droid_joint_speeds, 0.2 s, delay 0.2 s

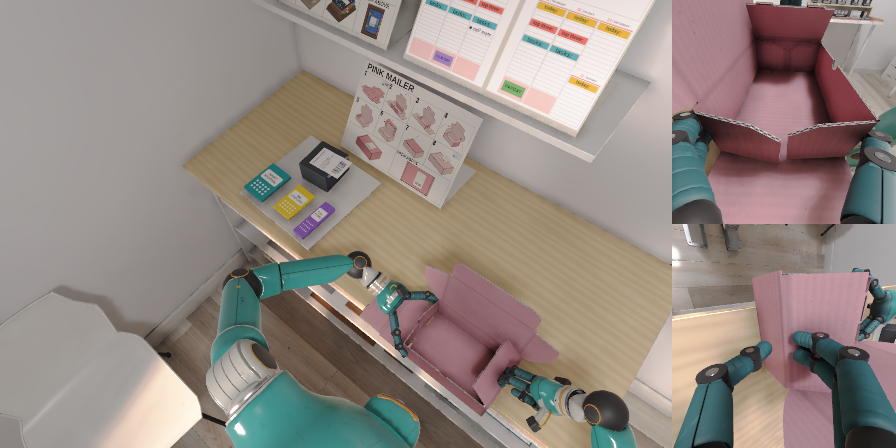R joints 41 51 -23 112 84 -81 -42, 420 -132 89, 0 59 -81, 1 81 59, 22, tips 0 -22 145, 12 18 145, -12 17 145. L joints 37 54 -40 94 126 -53 4, 425 103 42, 0 -93 -37, -100 0 0, 126, tips 0 86 138, 12 -84 140, -12 -83 140. Torso joints 460. Base. Camera 33 -82 1190, 36 42 -84, 66 -75 -9

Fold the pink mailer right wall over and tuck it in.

[0.07, -0.01, -0.07, 0.01, -0.07, -0.05, 0.09, 0.70, 0.000, 0.000, 0.000, 0.000, 0.000, 0.000, 0.000, 0.005, 0.002, 0.00, 0.00, 0.00, -0.01, 0.00, 0.00, 0.00, 0.00, 0.000, 0.018, -0.009, 0.000, -0.013, -0.004, 0.000, -0.013, -0.004, 0.000, 0.000, 0.000, 0.00]
